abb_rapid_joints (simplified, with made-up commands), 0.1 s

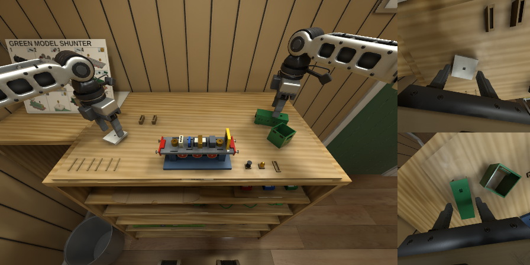R joints 96 39 -97 68 95 -89 -42, 555 -275 81, 0 -1 -100, -94 33 -1, 54. L joints 87 55 -88 92 88 -90 14, 478 292 48, 0 0 -100, -40 -91 0, 61. Torso joints 398. Base. Head 0 45. Camera 121 0 393, 71 0 -71, 0 -100 0
T_ROB_R: MoveAbsJ [96.0,39.3,-97.2,68.5,95.2,-88.5,-42.1], v10, fine, tool0;
T_ROB_R: g_MoveTo 53.8;
T_ROB_L: MoveAbsJ [86.6,54.5,-87.9,92.4,88.1,-89.5,13.9], v10, fine, tool0;
T_ROB_L: g_MoveTo 61.0;
Set_torso [397.8];
Set_base [0.0,0.0,0.0];
Set_head [0.0,45.0];

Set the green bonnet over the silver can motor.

T_ROB_R: MoveAbsJ [95.8,39.2,-97.2,68.5,95.1,-88.3,-41.9], v10, fine, tool0;
